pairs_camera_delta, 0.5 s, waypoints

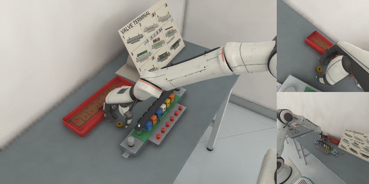R -78 119 1086, 1 72 70, -82 -39 41, 42, tips 22 35 177, 34 98 178, 9 99 178, -14 57 94, -30 56 85. Base. Camera 1695, -1 -72 -69

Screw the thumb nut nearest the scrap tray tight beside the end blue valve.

position x=+1 y=+12 z=+12 rotation rx=+0.0 ry=-0.3 rz=-0.2 grip=+1 thumb thumb_x=+0 thumb_y=+0 thumb_z=+0 index index_x=+0 index_y=+0 index_z=+0 middle middle_x=+0 middle_y=+0 middle_z=-1 ring ring_x=+0 ring_y=+0 ring_z=+0 little little_x=+1 little_y=+0 little_z=+0 | base forward=+0 left=+0 turn_left=+0.0
